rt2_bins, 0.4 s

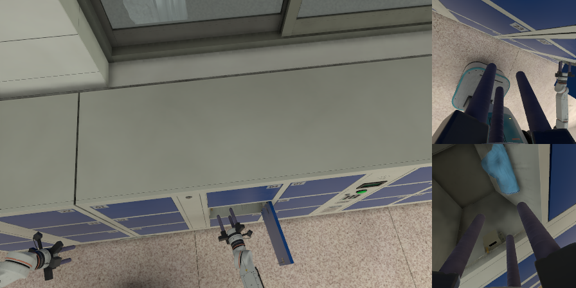R 641 -436 461, 87 36 -33, -14 -46 -88, 69. L 401 196 760, 24 -24 -94, 67 -66 34, 44. Camera 343 -408 2153, 37 3 -93, 6 -100 0

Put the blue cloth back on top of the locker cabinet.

0 141 128 130 135 135 128 104 128 128 128 128 128 128 159
